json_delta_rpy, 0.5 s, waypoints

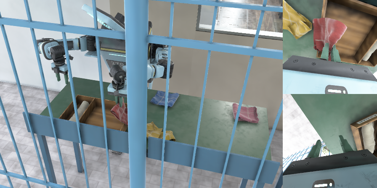R 454 -301 140, 1 1 -100, 25 97 1, 58. L 609 135 150, 1 0 -100, 0 -100 0, 10. Base. Camera 1873 616 1170, -79 -22 -58, -27 96 0

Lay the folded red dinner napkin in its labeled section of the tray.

{"right": {"position": {"x": -0.1, "y": -0.3, "z": -0.1}}, "left": {"position": {"x": -0.5, "y": -6.0, "z": -23.4}, "rotation": {"roll": 0.0, "pitch": 0.7, "yaw": 0.0}, "grip": 0.06}, "base": {"forward": -0.1, "left": -0.2, "turn_left": 0.0}}
